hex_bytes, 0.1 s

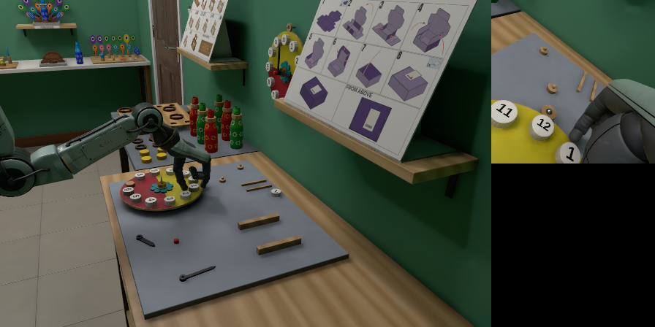R -147 551 1051, 0 100 0, 93 0 38, 21, tips 19 28 149, 20 85 150, 8 51 87, -13 49 78. Base. Camera 610, 1 42 91, 100 -2 0

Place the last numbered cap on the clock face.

7FF8007DB800800800D1480080080080080080080180A80F800800800800800800
